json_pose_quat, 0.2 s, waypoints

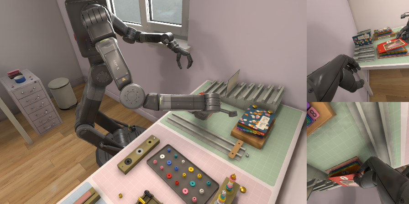R 431 -399 65, 53 81 -24, -37 -3 -93, 0, tips 16 41 124, 17 52 125, 6 45 63, -10 43 56, -22 42 51. L 491 -41 116, -6 -37 -93, -80 58 -18, 31, tips 15 -24 124, 21 -70 125, 4 -69 125, -12 -70 122, -28 -72 109. Base. Camera 1 -998 644, 21 77 -60, 95 -31 -7
{"right": {"position": [0.431, -0.399, 0.065], "rotation": [0.612, -0.712, 0.333, -0.088], "gripper": 0.000, "thumb": [0.016, 0.041, 0.124], "index": [0.017, 0.052, 0.125], "middle": [0.006, 0.045, 0.063], "ring": [-0.010, 0.043, 0.056], "little": [-0.022, 0.042, 0.051]}, "left": {"position": [0.491, -0.041, 0.116], "rotation": [0.113, 0.433, -0.881, 0.155], "gripper": 0.031, "thumb": [0.015, -0.024, 0.124], "index": [0.021, -0.070, 0.125], "middle": [0.004, -0.069, 0.125], "ring": [-0.012, -0.070, 0.122], "little": [-0.028, -0.072, 0.109]}, "base": [0.000, 0.000, 0.000]}

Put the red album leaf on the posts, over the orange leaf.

{"right": {"position": [0.430, -0.400, 0.059], "rotation": [0.624, -0.704, 0.324, -0.096], "thumb": [0.019, 0.050, 0.120], "index": [0.019, 0.043, 0.121], "middle": [0.006, 0.045, 0.062], "ring": [-0.010, 0.044, 0.055]}, "left": {"middle": [0.004, -0.070, 0.125]}}
